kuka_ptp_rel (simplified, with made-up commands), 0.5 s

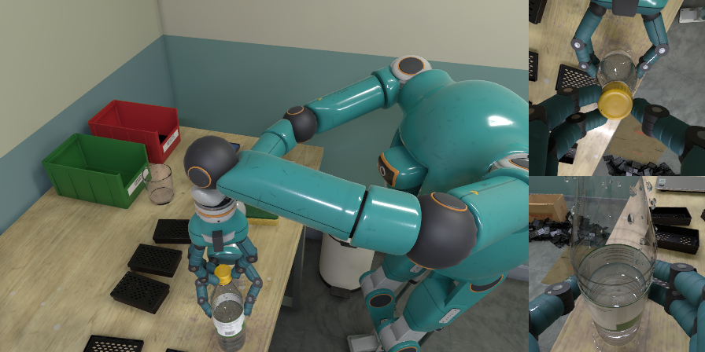R joints 92 11 -66 49 124 -34 33, 582 265 99, 12 91 -40, 99 -13 1, 53, tips 0 -36 145, 12 34 146, -12 32 147. L joints 116 61 -86 65 -72 97 -154, 581 273 218, 0 0 -100, -100 6 0, 20, tips 0 20 145, 12 -20 146, -12 -15 145. Torso joints 459. Camera 567 709 778, -10 -77 -63, -99 14 -1

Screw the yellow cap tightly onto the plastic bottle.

R: PTP_REL {A1 0.01, A2 -0.03, A3 0.01, A4 -0.05, A5 0.00, A6 -0.02, A7 -0.01}
R: GRIP(55.7)
R: SET_thumb({thumb_x 0.0, thumb_y -14.3, thumb_z 2.8})
R: SET_index({index_x 0.0, index_y 12.5, index_z 2.0})
R: SET_middle({middle_x 0.0, middle_y 13.0, middle_z 3.0})
L: GRIP(23.8)
L: SET_thumb({thumb_x 0.0, thumb_y 29.2, thumb_z 12.9})
L: SET_index({index_x 0.0, index_y -24.4, index_z 9.1})
L: SET_middle({middle_x 0.0, middle_y -21.1, middle_z 8.1})
